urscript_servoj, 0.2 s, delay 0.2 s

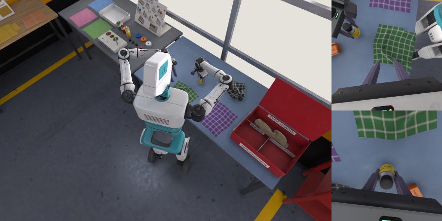R joints 92 28 -103 82 -97 79 -82, 557 -177 48, 13 -12 -98, 68 73 0, 51. L joints 112 28 -110 99 118 -66 -40, 437 44 152, -6 -26 -96, -97 22 0, 50. Torso joints 354. Base. Camera -556 -314 1489, 44 21 -87, 30 -95 -8
servoj([1.6013, 0.4942, -1.7944, 1.4361, -1.6933, 1.3857, -1.4264]) # right
rq_move(153) # right
servoj([1.9549, 0.4917, -1.9246, 1.7335, 2.0576, -1.1549, -0.7030]) # left
rq_move(156) # left
set_torso([0.354])
set_base([0.000, 0.000, 0.0000])

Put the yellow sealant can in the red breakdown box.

servoj([1.7380, 0.6536, -1.7587, 1.6509, -1.6132, 1.5259, -1.2726]) # right
rq_move(165) # right
servoj([1.9537, 0.4919, -1.9256, 1.7344, 2.0559, -1.1531, -0.7024]) # left
set_torso([0.355])
set_base([0.000, 0.000, -0.0001])
